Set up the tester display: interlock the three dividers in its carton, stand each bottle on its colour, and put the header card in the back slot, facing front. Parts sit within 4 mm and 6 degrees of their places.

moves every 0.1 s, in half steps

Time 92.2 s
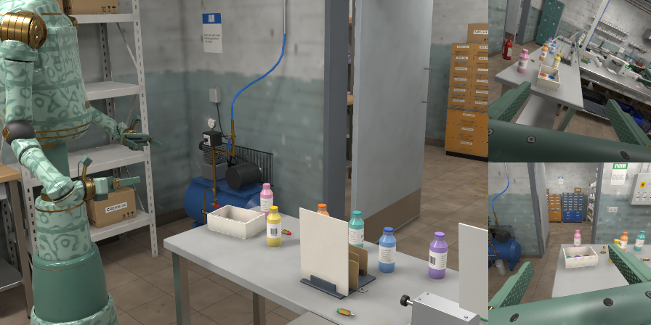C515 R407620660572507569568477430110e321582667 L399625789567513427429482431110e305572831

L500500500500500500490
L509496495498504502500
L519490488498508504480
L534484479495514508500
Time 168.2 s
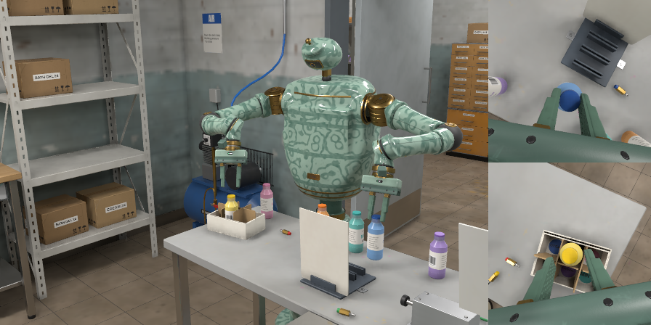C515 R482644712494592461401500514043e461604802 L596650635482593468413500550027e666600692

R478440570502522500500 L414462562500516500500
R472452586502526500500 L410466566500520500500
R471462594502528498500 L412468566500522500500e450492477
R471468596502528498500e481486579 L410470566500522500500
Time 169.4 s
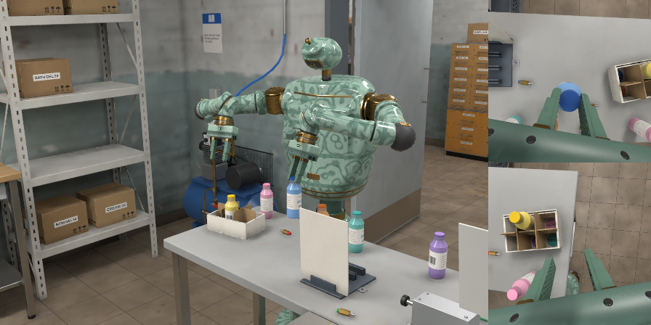C515 R470629751482593467413500549043e453595834 L534630679468593481450501587027e624596682

L412470566500524500500
L412470566500522500500
L414470566500520502500
L414472566498520502500
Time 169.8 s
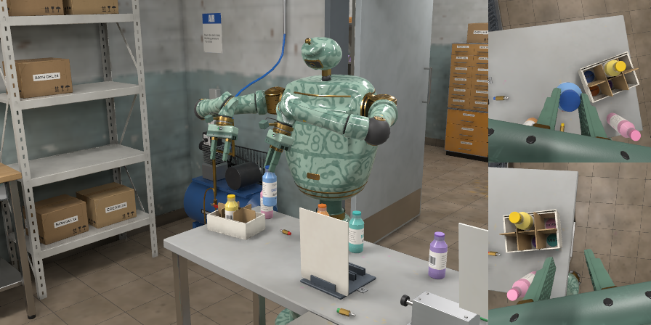C515 R470629751482593467413500549043e453595834 L515624693466593486465501594027e605591685

L414474562498518502500
L420478559500516502500e418488537
R500500502 L431482552500512500500e430494538
L450490540500508500500e451494530
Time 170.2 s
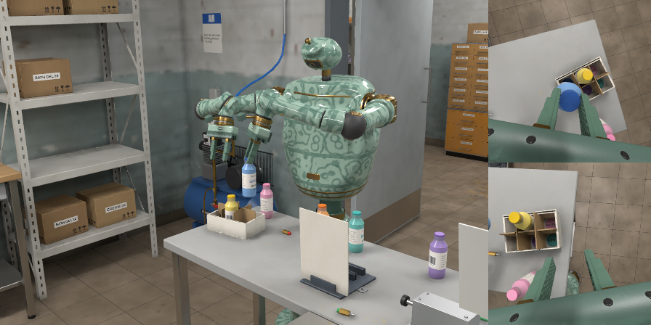C515 R470629751482593467413500549043e453595834 L500621704465593489475501597027e587588693

L468498525500506502500
L485500511
hold
hold
hold
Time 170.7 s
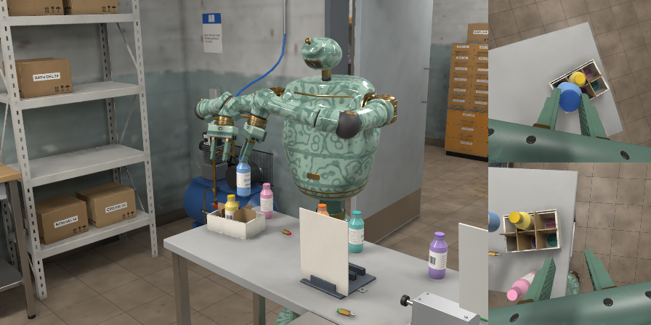C515 R470629751482593467413500549043e453595834 L495621707464593490477501597027e583588695

L501510492
L499526484502500498500
L499546486
L499558492502500500500
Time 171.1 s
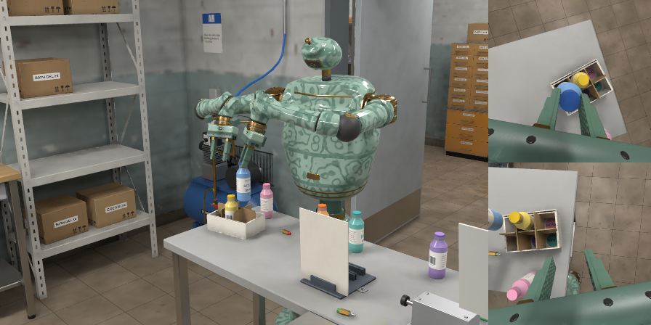C515 R470629751482593467413500549043e453595834 L495627705465593491477500597027e583591695

L500562498
L502562500
L502564500
L502564500
